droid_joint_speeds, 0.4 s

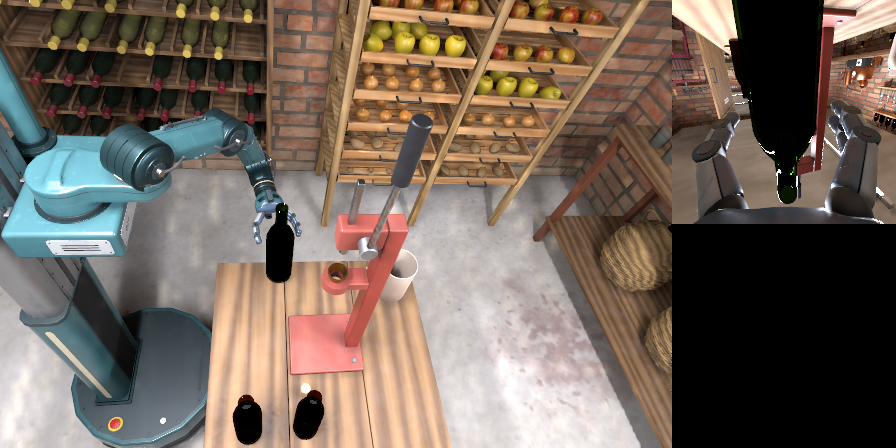R joints -1 -51 102 54 -52 93 71, 474 60 164, 25 -95 -21, 97 26 0, 93, tips 0 -54 123, 10 54 124, -10 54 124. Torso joints 930. Camera 434 -616 1091, 17 60 -78, 99 -10 13

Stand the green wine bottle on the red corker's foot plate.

[0.06, -0.01, 0.00, 0.05, -0.05, -0.05, 0.03, 0.25, 0.000, 0.036, 0.004, 0.000, -0.024, 0.004, 0.000, -0.024, 0.004, 0.000]
